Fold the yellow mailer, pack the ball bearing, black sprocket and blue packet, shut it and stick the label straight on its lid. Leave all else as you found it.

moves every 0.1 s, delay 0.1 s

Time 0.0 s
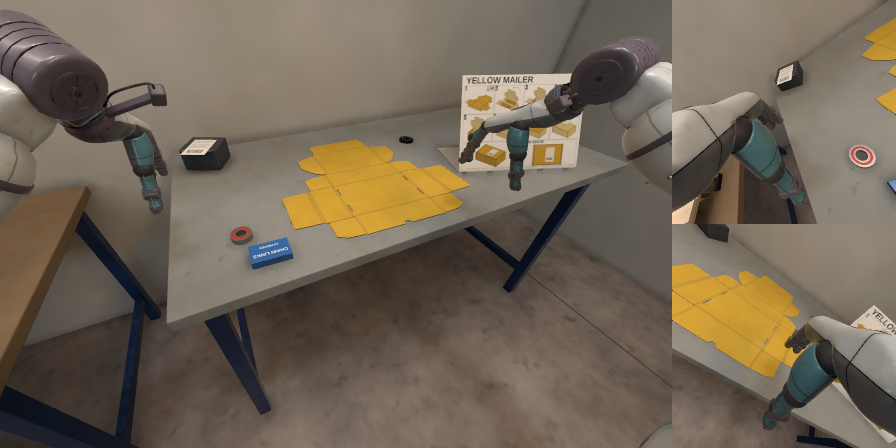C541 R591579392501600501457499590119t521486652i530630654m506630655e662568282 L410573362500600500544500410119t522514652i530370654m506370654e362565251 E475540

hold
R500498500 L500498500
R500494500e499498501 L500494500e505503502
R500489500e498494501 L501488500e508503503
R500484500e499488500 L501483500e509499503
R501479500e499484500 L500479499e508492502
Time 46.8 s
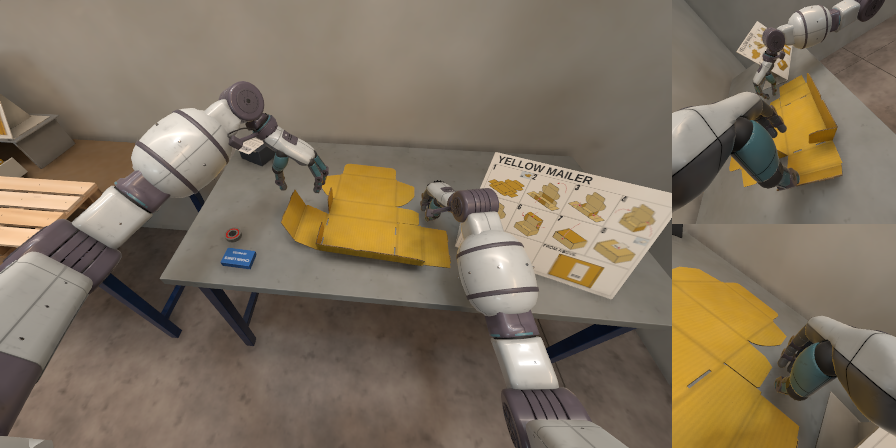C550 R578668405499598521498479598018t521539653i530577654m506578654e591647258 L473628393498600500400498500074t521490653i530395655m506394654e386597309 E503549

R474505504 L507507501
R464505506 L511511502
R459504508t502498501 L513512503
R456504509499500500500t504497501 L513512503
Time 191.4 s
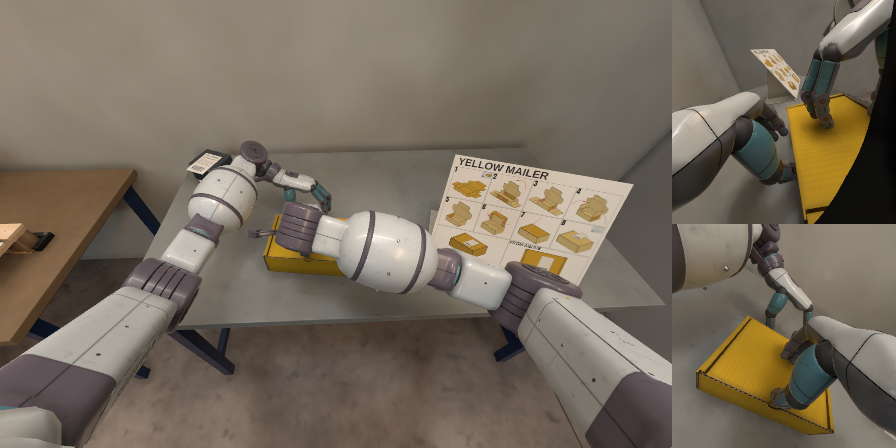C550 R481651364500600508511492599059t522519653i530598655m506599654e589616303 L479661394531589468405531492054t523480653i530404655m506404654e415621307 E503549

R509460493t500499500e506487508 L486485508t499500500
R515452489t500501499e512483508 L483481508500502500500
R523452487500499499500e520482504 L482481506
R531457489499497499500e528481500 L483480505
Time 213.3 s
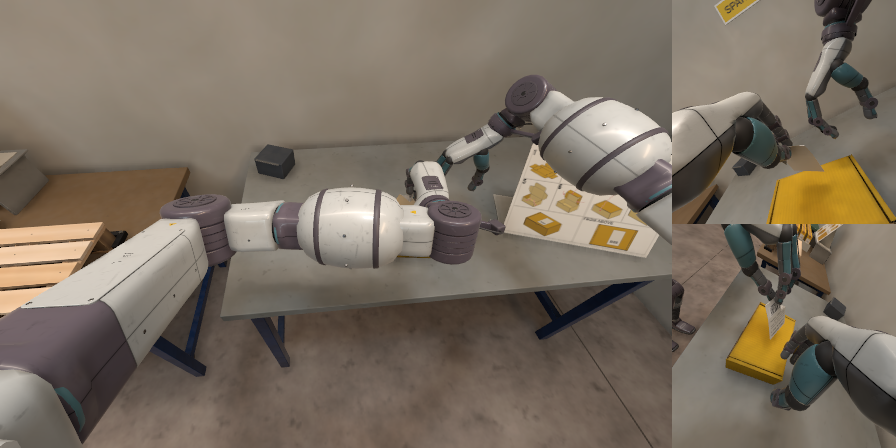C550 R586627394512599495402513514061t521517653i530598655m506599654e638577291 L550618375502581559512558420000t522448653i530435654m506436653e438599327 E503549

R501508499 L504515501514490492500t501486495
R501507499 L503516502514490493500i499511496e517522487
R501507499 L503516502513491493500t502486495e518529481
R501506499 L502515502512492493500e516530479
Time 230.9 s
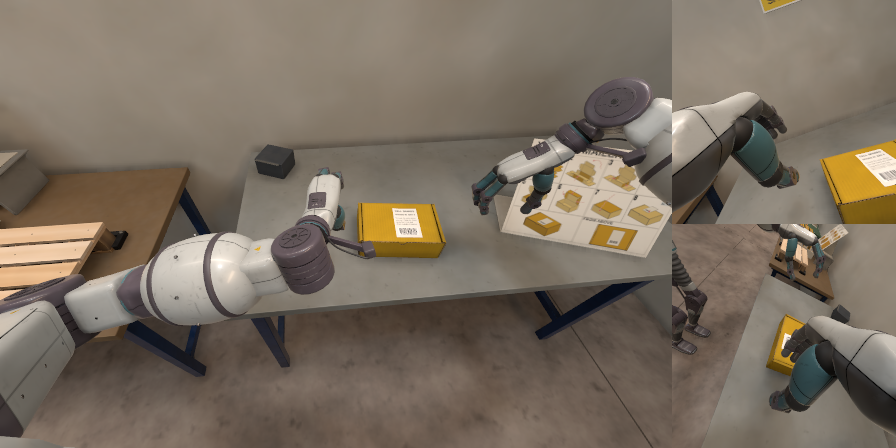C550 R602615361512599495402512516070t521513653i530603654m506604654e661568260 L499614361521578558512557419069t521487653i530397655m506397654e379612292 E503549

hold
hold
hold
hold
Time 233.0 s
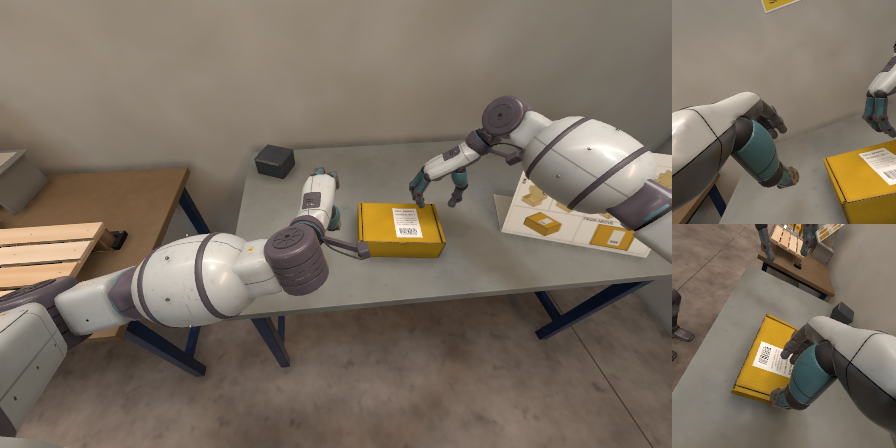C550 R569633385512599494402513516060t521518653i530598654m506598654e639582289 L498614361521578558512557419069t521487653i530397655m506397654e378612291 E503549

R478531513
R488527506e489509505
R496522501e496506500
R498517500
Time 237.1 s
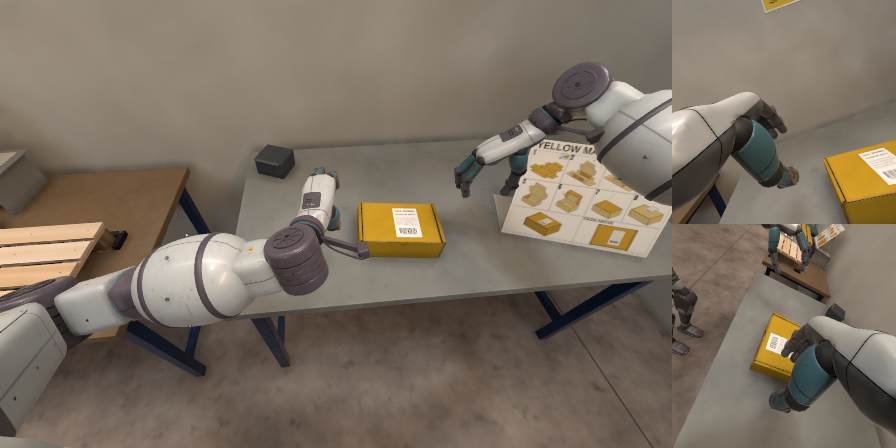C550 R595614376512599495402513516071t521513653i530604655m506604655e652571275 L498614361521578558512557419069t521487653i530397655m506397654e378612291 E503549

done
